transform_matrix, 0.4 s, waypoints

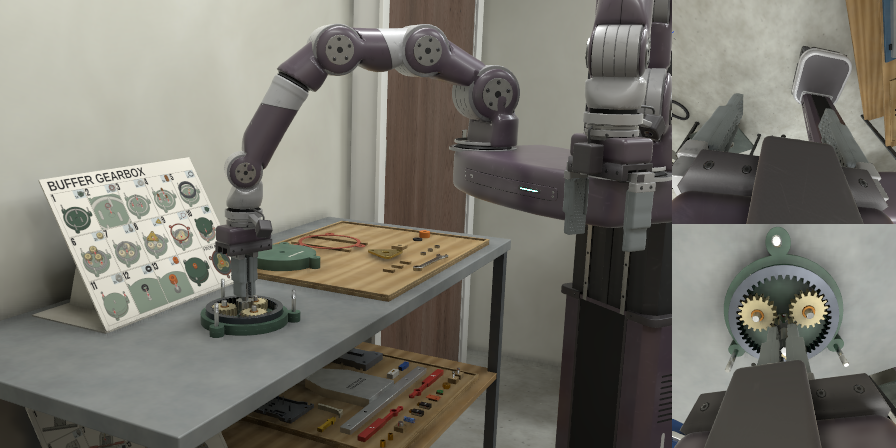R 522 -276 63, 0 0 -100, -96 -28 0, 10. L 248 341 274, 0 0 -100, 0 -100 0, 94. Base. Camera 973 1089 483, -41 -89 -20, -91 42 1
right matrix: 0.278 -0.961 0.000 0.522 -0.961 -0.278 0.002 -0.276 -0.002 0.000 -1.000 0.063; gripper: 0.010
left matrix: 1.000 0.000 -0.001 0.248 0.000 -1.000 0.000 0.341 -0.001 0.000 -1.000 0.274; gripper: 0.094
base: 0.000 0.000 0.000

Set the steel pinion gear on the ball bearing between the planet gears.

right matrix: 0.278 -0.961 0.001 0.522 -0.961 -0.278 0.002 -0.276 -0.002 -0.001 -1.000 0.061; gripper: 0.000
left matrix: 1.000 0.000 0.000 0.248 0.000 -1.000 0.001 0.341 0.000 -0.001 -1.000 0.274
